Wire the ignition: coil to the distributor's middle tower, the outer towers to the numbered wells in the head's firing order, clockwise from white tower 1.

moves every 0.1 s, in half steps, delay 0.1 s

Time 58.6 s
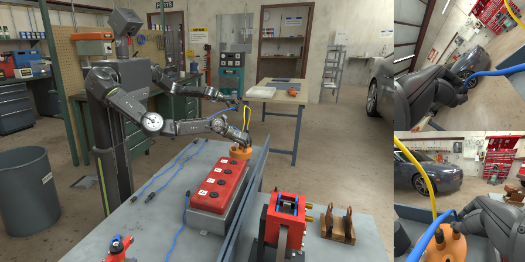C520 R559622537538576553587491451000t518532604i514550607m505537556r492535550l482534546e451586506 L563606641552585504415550517011t513473604i520450606m505449605r491464547l482465543e457580681

R499486499506500516500t497516494m500500498r500501498
Ri502482493l500500499
R494490500 Li499506498m499504499
hold
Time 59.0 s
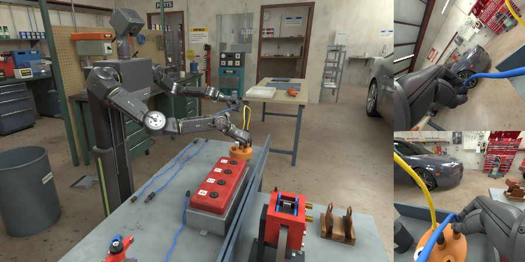C520 R560621537531578555587500451000t515532605i515547606m505537554r492536548l482535544e452584505 L564606640551586504415550517011t512474604i520450605m505449605r491464547l482465543e456580681

Rt499511496i499490496m500500499l500500499
Rt499508497i498493497
Rm501500500l500500501
Rt500502499i500498499m500500502r500500501 Lt503487497m500505498
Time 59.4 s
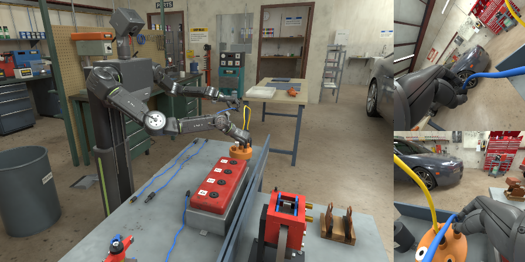C520 R560621537531578555587501451000t513532605i514546606m505537553r492536548l481535543e452584505 L564606640552586504415550517011t512473604i520450605m505449605r491464547l482465543e456579682

R496492496t500492500i499508500m500499506r500499503l501499502 L496496498
Rt500485500i499515500m500499507r500498506l500499504
R495494494t500485500i499515499m500500506r500499504l500499503 L496496498
R492494491i500509499m500500504r500500503
